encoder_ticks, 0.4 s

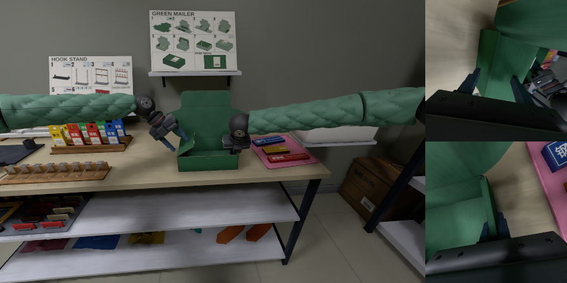R joints 109 42 -115 112 71 -66 76, 811 -157 21, 46 -1 -89, -1 -100 1, 9. L joints 106 43 -107 101 124 -55 46, 793 80 92, -1 -57 -82, 0 -82 57, 66. Torso joints 451. Base. Head -5 29. Camera 152 -7 456, 87 -7 -49, -8 -100 0
3287,2526,744,3325,2851,1302,2915,9,3258,2540,834,3200,3458,1422,2577,66,451,0,0,2048,1995,2374

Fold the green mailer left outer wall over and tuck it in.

3284,2527,742,3330,2832,1308,2923,7,3355,2450,723,3225,3279,1408,2724,58,451,0,0,2047,1995,2373
